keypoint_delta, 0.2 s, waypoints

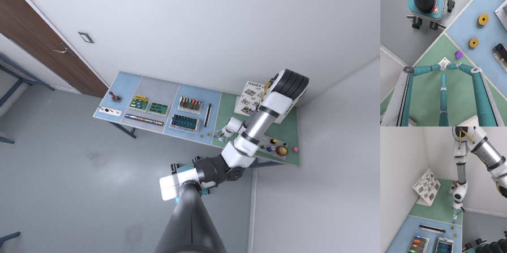R 267 1020 294, 0 100 0, 0 0 100, 19, tips 0 -16 200, 14 8 200, -14 8 199. Base. Camera 1927, 0 93 36, 100 0 0

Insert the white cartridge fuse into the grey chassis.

R501504501499499495499499504t500500500i500500500m500501500 B500500500
